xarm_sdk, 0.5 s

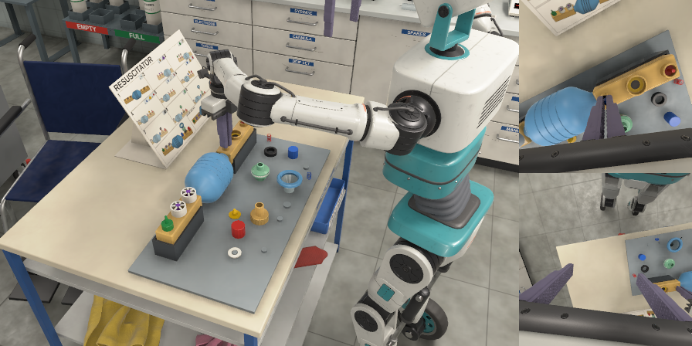R 426 -111 383, 0 0 -100, 0 100 0, 128. L 552 273 117, 0 0 -100, 2 -100 0, 5. Base. Camera -293 1119 984, 50 -59 -64, -77 -64 -1
right.set_servo_cartesian([425.8, -110.8, 383.5, 179.9, 0.1, 179.9])
right.set_gripper_position(850)
left.set_servo_cartesian([551.8, 273.5, 116.6, -180.0, 0.1, 0.9])
left.set_gripper_position(36)
base.move(0.0, 0.0, 0.0)

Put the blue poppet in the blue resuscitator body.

right.set_servo_cartesian([425.9, -111.0, 383.4, 179.9, 0.1, 179.9])
left.set_servo_cartesian([551.8, 273.3, 116.7, -180.0, 0.0, 0.9])
left.set_gripper_position(109)
base.move(-0.2, 0.0, 0.0)
